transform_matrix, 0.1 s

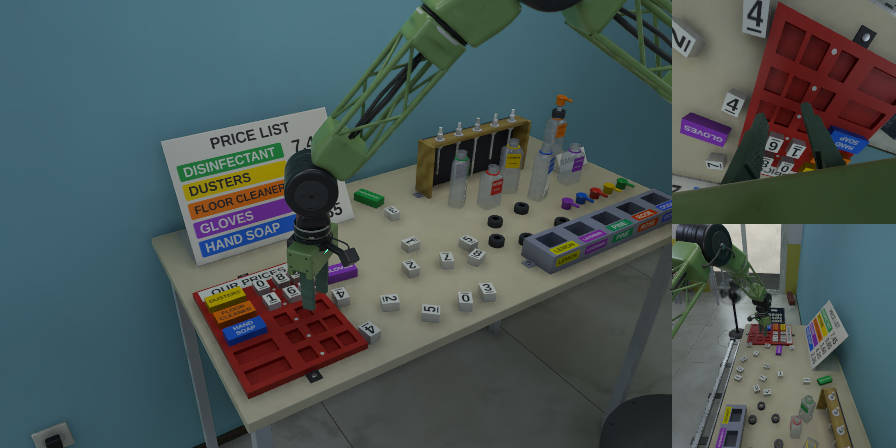R 943 190 880, 0 1 -100, 28 96 1, 43. Base. Camera 787 985 1540, 12 -84 -52, -99 -13 -2
matrix: -0.959 0.285 0.002 0.943 0.285 0.959 0.006 0.190 -0.001 0.006 -1.000 0.880; gripper: 0.043
base: 0.000 0.000 0.000

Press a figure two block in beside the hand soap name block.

matrix: -0.793 0.609 -0.002 0.900 0.609 0.793 0.002 0.170 0.003 0.001 -1.000 0.880
